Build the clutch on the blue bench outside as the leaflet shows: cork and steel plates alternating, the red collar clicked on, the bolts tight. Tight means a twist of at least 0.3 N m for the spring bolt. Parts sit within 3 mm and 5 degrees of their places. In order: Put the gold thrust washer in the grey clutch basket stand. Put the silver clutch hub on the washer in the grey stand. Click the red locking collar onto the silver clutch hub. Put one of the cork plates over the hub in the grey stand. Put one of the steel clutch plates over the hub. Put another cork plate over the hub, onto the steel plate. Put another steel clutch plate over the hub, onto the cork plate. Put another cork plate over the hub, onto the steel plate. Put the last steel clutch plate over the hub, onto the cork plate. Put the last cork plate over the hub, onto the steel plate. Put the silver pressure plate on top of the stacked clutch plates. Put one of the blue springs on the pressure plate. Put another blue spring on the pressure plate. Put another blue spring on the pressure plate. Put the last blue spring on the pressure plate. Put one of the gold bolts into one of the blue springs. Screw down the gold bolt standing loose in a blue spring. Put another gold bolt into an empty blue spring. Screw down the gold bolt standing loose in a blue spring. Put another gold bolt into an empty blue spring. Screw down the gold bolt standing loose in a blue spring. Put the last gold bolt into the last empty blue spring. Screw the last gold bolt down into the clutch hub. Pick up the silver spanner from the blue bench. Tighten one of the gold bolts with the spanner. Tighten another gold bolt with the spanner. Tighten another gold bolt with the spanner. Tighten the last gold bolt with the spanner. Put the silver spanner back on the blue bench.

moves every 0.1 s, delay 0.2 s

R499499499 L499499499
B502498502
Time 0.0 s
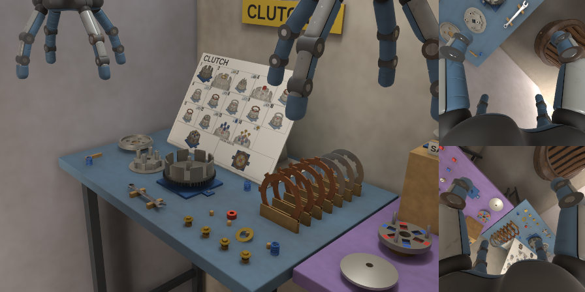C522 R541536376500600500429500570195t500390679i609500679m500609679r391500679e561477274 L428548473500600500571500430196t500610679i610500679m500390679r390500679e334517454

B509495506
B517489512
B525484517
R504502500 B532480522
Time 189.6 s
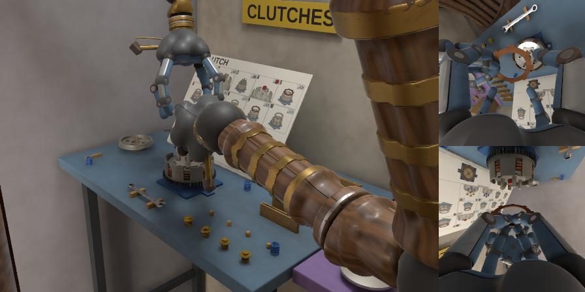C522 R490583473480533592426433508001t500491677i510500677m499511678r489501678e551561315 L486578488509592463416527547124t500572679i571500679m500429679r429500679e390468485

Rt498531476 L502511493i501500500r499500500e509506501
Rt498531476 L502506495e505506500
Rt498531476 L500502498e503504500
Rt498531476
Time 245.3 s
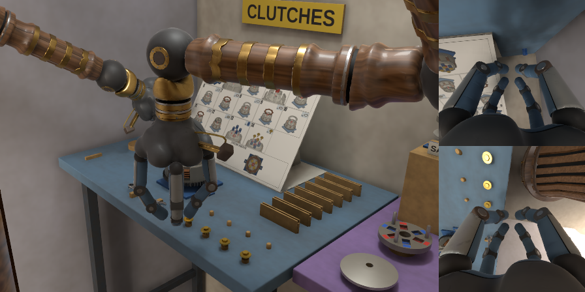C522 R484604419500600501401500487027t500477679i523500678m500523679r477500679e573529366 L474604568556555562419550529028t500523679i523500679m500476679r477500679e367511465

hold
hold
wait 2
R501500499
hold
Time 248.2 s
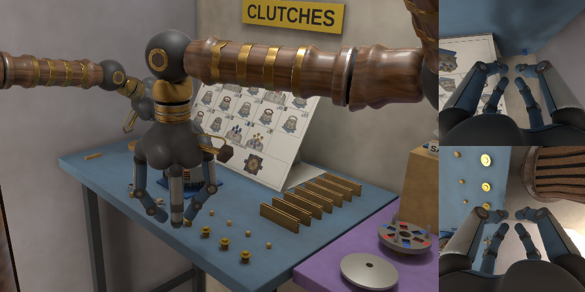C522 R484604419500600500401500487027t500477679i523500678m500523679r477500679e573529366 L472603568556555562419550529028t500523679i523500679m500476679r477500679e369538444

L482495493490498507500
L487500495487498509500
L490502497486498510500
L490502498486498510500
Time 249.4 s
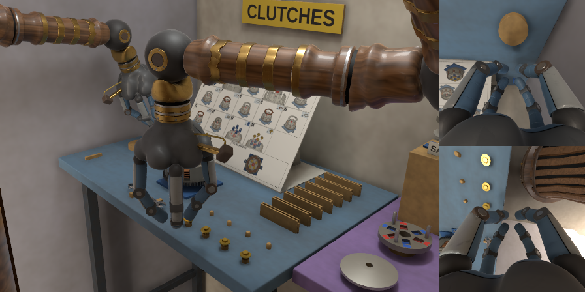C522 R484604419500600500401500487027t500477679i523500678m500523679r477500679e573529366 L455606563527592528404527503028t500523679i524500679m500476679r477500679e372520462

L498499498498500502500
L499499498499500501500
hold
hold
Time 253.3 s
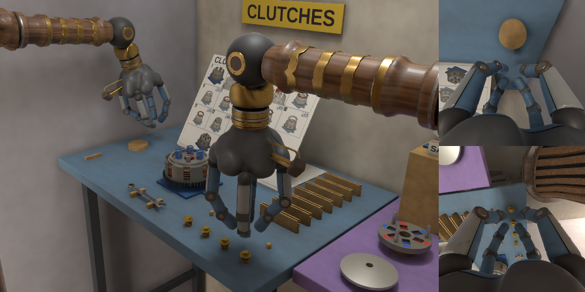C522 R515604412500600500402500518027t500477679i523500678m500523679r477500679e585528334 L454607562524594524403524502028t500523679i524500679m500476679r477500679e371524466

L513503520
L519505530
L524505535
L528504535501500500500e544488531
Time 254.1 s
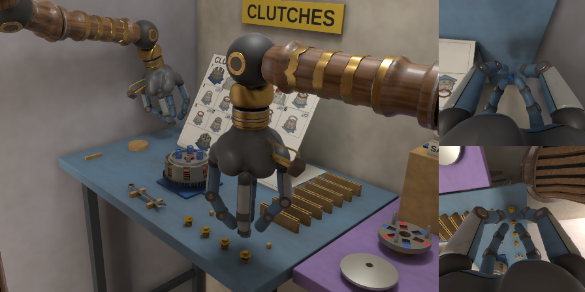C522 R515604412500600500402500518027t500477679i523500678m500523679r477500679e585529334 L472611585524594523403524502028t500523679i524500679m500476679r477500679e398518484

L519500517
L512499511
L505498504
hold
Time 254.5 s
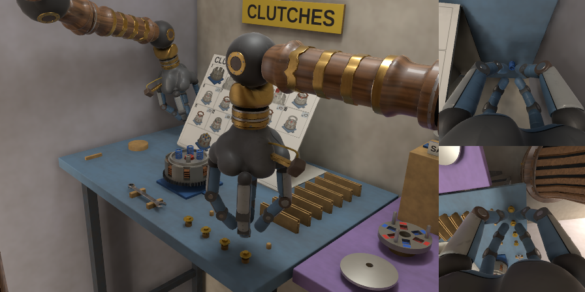C522 R515604412500600500402500518027t500477679i523500678m500523679r477500679e585529334 L480612593524594523403524502028t500523679i524500679m500476679r477500679e413514489

L499498498
hold
L500499498m500502499r501500500
L500503498t500497499i495500498m500506497r505500498
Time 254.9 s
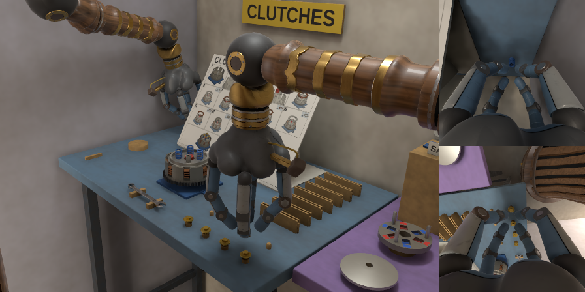C522 R515604411500600500402500518027t500477679i523500678m500523679r477500679e585529334 L481612594524594524403524502028t500523679i524500679m500476679r477500679e414514489

L499507498t500499500i499500500m500501500r501500500
L499512498t500497499i496500498m500504498r504500498
L500515498t500501501i501500501m500498501r498500501
L500514497
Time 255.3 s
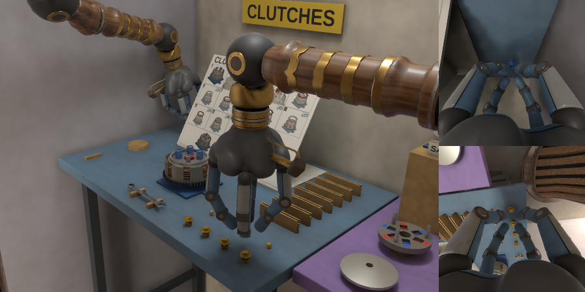C522 R515604412500600500402500518027t500477679i523500678m500523679r477500679e585529334 L480614594524594524403524502023t500522678i521500678m500479678r479500678e416515489

L499510498501500500500
L500505498
hold
hold
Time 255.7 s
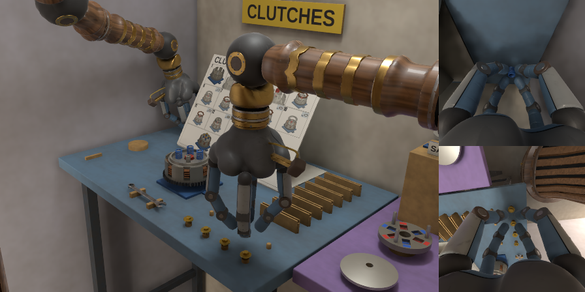C522 R515604412500600500402500518027t500477679i523500678m500523679r477500679e585529334 L480621594524594524403524503024t500522679i522500679m500478679r478500679e420517488

hold
Lt500495500i495500500m500504500r505500500
hold
Lt500495500i495500500m500505500r505500500
Lt500498499i496500498m500504498r504500498
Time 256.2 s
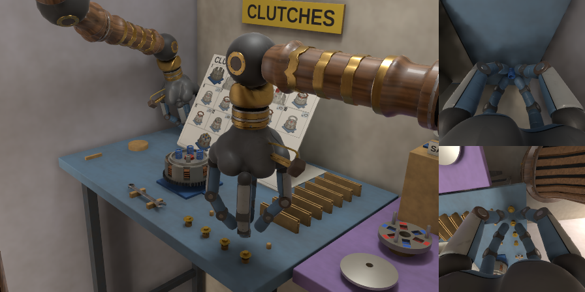C522 R515604412500600500402500518027t500477679i523500678m500523679r477500679e585529334 L481621594524594524403524503020t500519679i520500679m500480679r479500679e420517488

Lt500494496i490500494m500510494r510500494
Lt500490494i485500491m500515491r515500491
L499496497r515500492
L499494498t500490494i485500492m500514493
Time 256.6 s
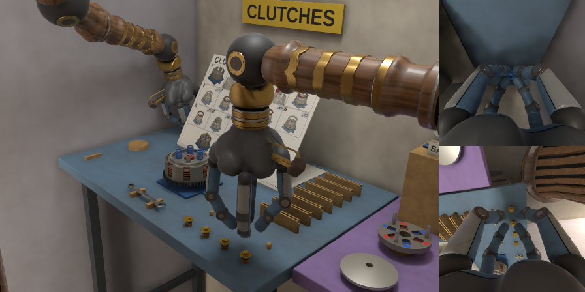C522 R515604412500600500402500518027t500477679i523500678m500523679r477500679e585529334 L481621594524594524403524503013t500516678i516500678m500484677r484500678e420517488

L500492498t500490494i485500491r514500492
L500489498
L500490497m500514492
hold
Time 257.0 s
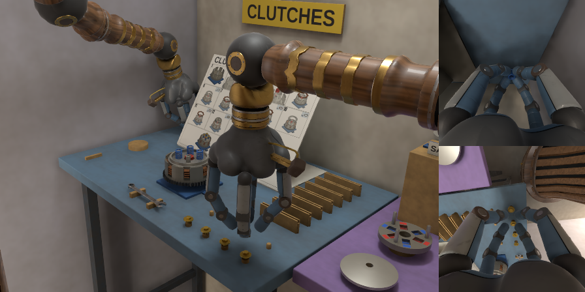C522 R515604412500600500402500518027t500477679i523500678m500523679r477500679e585529334 L481619594524594525403524503012t500516678i516500678m500484677r484500678e417516488

hold
hold
R500503499t500499500i502500500m500502500r498500500 L496497495
R500507499 L490495489
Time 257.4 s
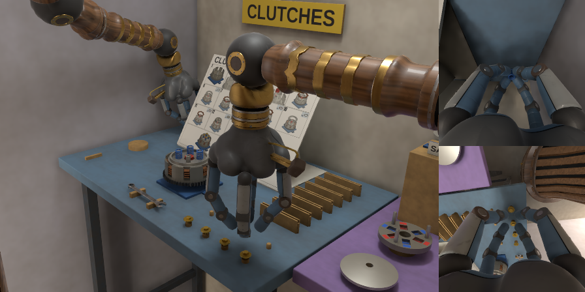C522 R515604412500600500402500518027t500477679i523500678m500523679r477500679e585529334 L481617593524594524403524503012t500516678i516500677m500484677r484500678e417516488

R500512499t500499500m500501500 L481493480e467505491
R500515499 L473490471e455509484
R499513498 L466487465i485501491e452520472
R500509498 L463486460
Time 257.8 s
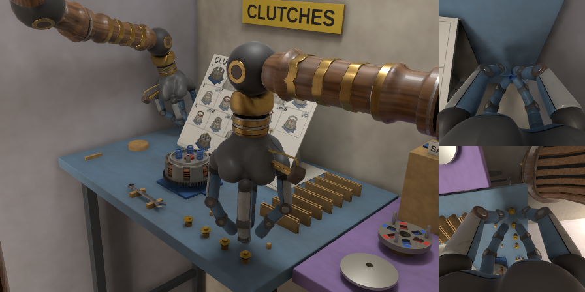C522 R516609412500600500402500518029t500476679i525500678m500525679r476500679e584530333 L473615586524594525403524503012t500516678i516500677m500484677r484500678e401519484

R501504499 L465483456
L471480452499501500500
L484480448498501501500
L497482445497501502500e475508474
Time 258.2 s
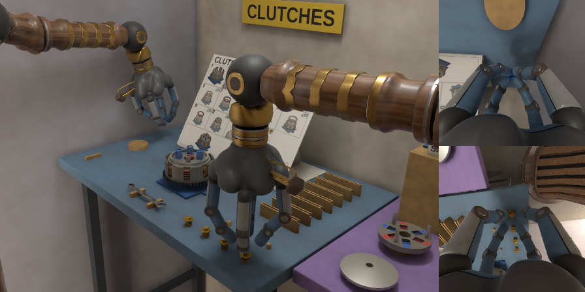C522 R516612412500600500402500518029t500476679i525500679m500525679r476500679e583531333 L458608568524594525403524503012t500516678i516500677m500484677r484500678e379528467

L511484444497501502500e481500485
L520485445497501502500e488498492
L523486445496501503500
L524487445496501503500
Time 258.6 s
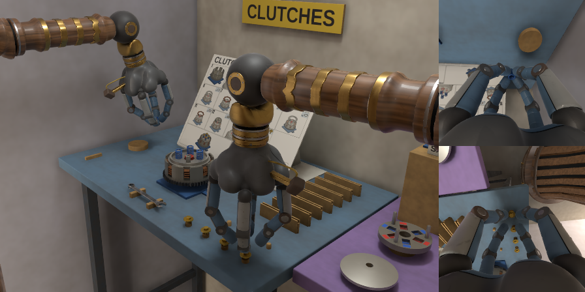C522 R516612412500600500402500518029t500476679i525500679m500525679r476500679e583531333 L461600544522595523402522503012t500516678i516500677m500484677r484500677e369530457

L524487445496501503500
L524487445496501503500
L524486445496501503500
L524486445496501503500
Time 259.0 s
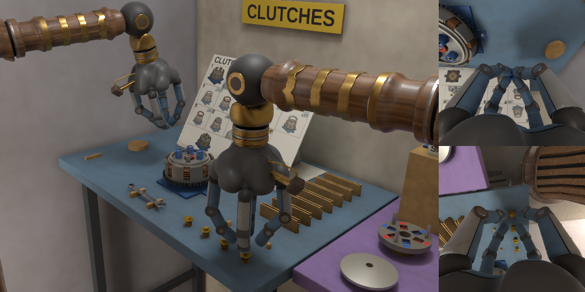C522 R516612412500600500402500518029t500476679i525500679m500525679r476500679e583531333 L470595521518597519402518503012t500516678i516500677m500484677r484500677e369534453

L524489445496501503500
L525493445497502503500e515506506
L522501451497502503500e513500511
L517508460497501503500e510495515
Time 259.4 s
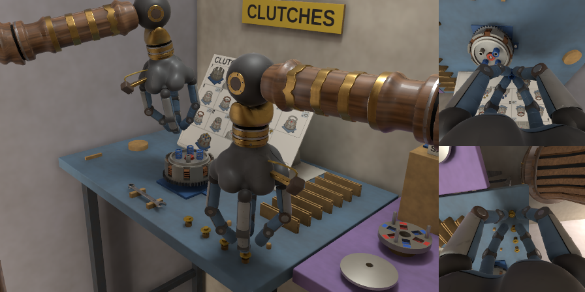C522 R516612412500600500402500518029t500476679i525500679m500525679r476500679e583531333 L480591497514598515401514504012t500516678i516500677m500484677r484500677e373537453

L512511472e507492515
L507510484498500501500e504493512
L502506493t500489494i485502492m500513493
hold
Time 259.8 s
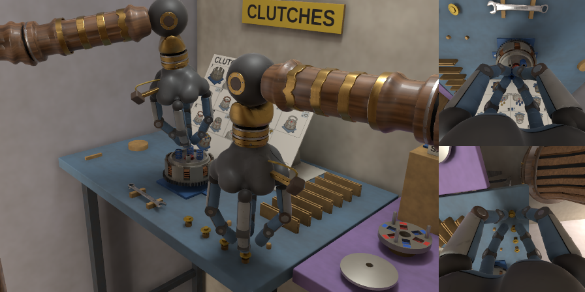C522 R516612412500600500402500518029t500476679i525500679m500525679r476500679e583531333 L485595485511599512401511504012t500516678i516500677m500484677r484500677e375535458

hold
hold
hold
hold
L500499499
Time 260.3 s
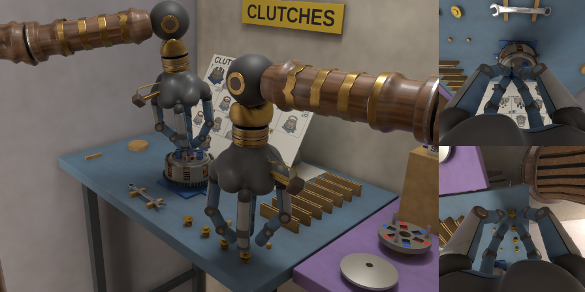C522 R516612412500600500402500518029t500476679i525500679m500525679r476500679e583531333 L486595484511599511401511504012t500516678i516501678m501484677r485500677e376535458

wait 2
R499504498499499500500 L500504499500501500500
R499509498 L500508499499501500500
R500513499 L499511499
R501516499 L499512499
R500515498 L500511498
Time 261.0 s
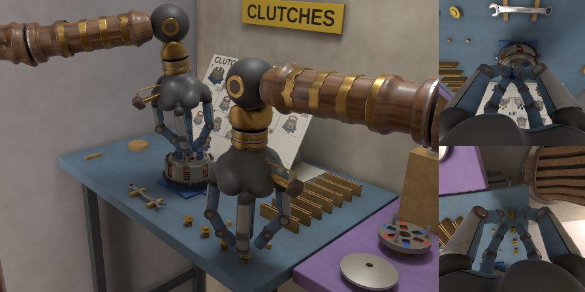C522 R515615412500600499401500517029t500476679i525500679m500525679r476500679e582532334 L486598484511599510401511505012t500516678i516501678m501484677r485500677e376535458

R500512498 L500509498i484501491r513500493
R500506499
hold
L500500499
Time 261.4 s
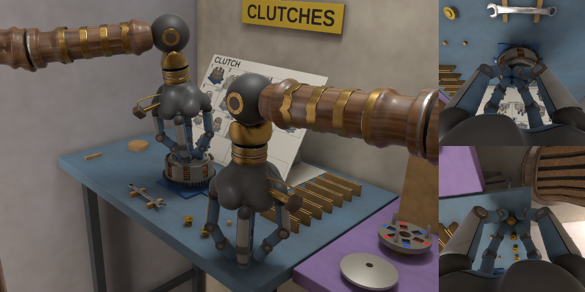C522 R516621412500600499401500517029t500476679i525500679m500525679r476500679e581533333 L486603484511599510401511505012t500516678i516501678m500484677r484500678e376536457

hold
Lt500491495i488501493m500510495r510500495
Lt500497498i496500498m500503498r504500498
Lt500501500i501500500m500499500r499500500
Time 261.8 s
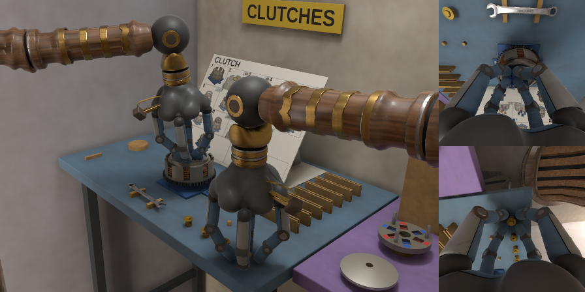C522 R516621412500600499401500517029t500476679i525500679m500525679r476500679e581533333 L486603484511599510401511505012t500516678i516500678m500484677r484500678e376536457

Lt500501500i502500500m500499500
Lt500502500i502500500m500498500r499500499
Lt500502499i503500500r498500499
Lt500503500i505500501m500497500r497500500
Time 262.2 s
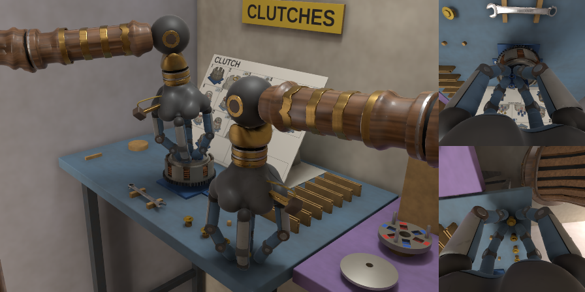C522 R516621412500600499401500517029t500476679i525500679m500525679r476500679e581533333 L486603484511599510401511505016t500518678i516500677m500483678r482500678e376536457

Lr497500500
Li506500502
Lr499500500
Li506501502
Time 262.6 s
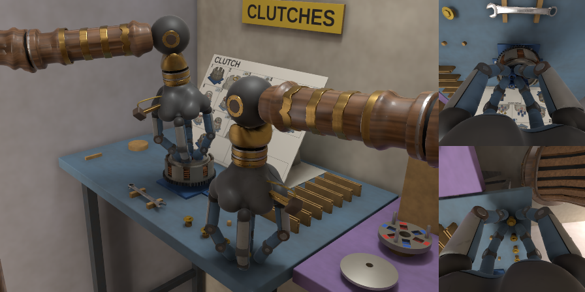C522 R516621412500600499401500517029t500476679i525500679m500525679r476500679e581533333 L486603484511599510401511505021t500521678i518500677m500480678r479500678e376536457

Li506501502
Li506501503
Rt500502500i498500500m500498500r503500500 Li506501503
Rt500505500i496500500m500495500r505500500 Li507501503
Ri496500500
Rt500505500i495500500m500495500r505500500
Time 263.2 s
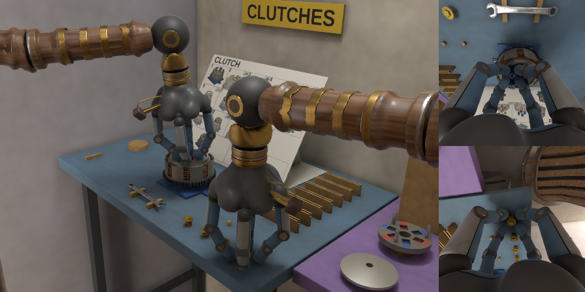C522 R516621412500600499401500517027t500477679i524500679m500524679r477500679e581533333 L486603485511599510401511505022t500521678i519501677m500479678r479500678e376536457

Rt500504500i495500500m500496500r504500500 Li507501504
Rt500501499i499500499m500498499r502500499
Rt500500499 L500498498
R499494498 L500493498
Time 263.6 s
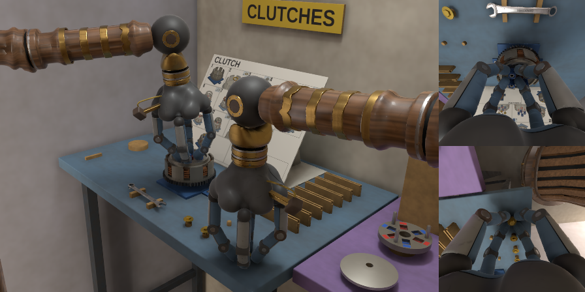C522 R516621412500600499401500517018t500482679i519500679m500519679r481500679e581533333 L486603485511599510401511505022t500521678i520501677m500479678r479500678e376536457

R499486499 L499487498i507500504
R500476501 L499481500i503500501
R498470505 L499477503500499501500t500501500i498499498m500499500r499500500
R495470514500499501500 L495483514499496501500t500502501i497499498m500498501r499500501
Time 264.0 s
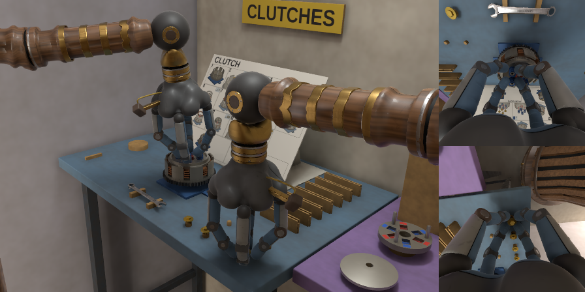C522 R515615412500600500401500517018t500481678i520500678m500519679r481500678e582532334 L485598485511599510401511505022t500521678i526501681m500479678r479500678e375535458

R492473525 L490493528499492501500r498500501
R488478537500498500500 L485500542498488501500m500498501
R484481547500497499500e483486548 L482502551497486501500
R483483552500497499500e479483552 L480503556497484501500
